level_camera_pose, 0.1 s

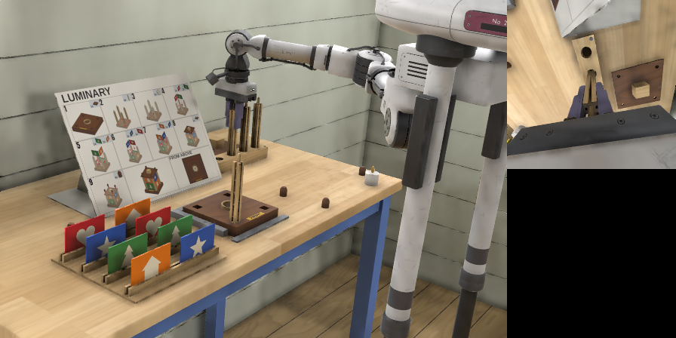R -17 541 1908, -1 100 0, -79 0 61, 18. Base. Camera 1509, 2 33 94, 100 -7 0
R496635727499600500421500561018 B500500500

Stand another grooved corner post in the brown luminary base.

R496634727499600500421500561000
